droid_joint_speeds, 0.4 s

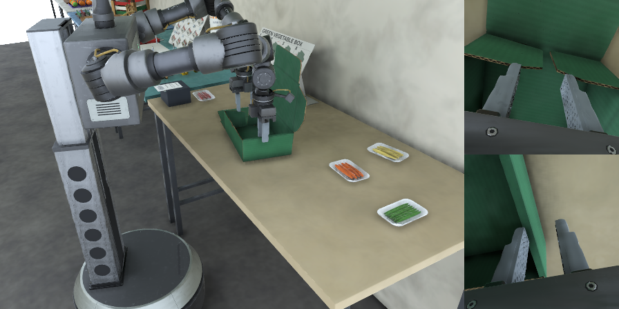R joints 107 24 -113 104 -70 12 -17, 517 -179 916, 0 1 -100, 11 -99 -1, 30. L joints 108 10 -115 101 -65 14 97, 503 87 909, 0 0 -100, 99 13 0, 45. Torso joints 688. Base. Camera 269 -1344 1517, 11 86 -49, 99 -14 -3

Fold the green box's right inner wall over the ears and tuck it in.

[0.00, 0.00, 0.00, 0.01, 0.00, 0.00, 0.00, 0.73, 0.18, 0.14, -0.04, 0.18, 0.04, 0.08, -0.35, 1.00, 0.000, 0.000, 0.000, 0.000]
